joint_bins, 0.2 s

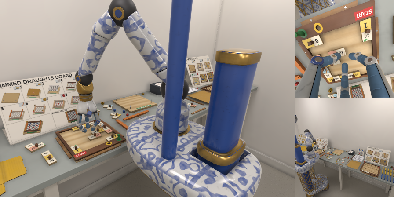R joints -51 30 -18 120 18 31 -21, 378 229 75, 0 0 -100, 75 66 0, 24, tips 0 -20 147, 17 10 147, -17 10 147. Torso joints 552. Base. Camera -388 562 542, 68 -64 -36, -67 -74 3

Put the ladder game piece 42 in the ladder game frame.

154 128 125 130 131 128 108 44 128 128 128 128 128 128 128 128 128 128 128 128 128
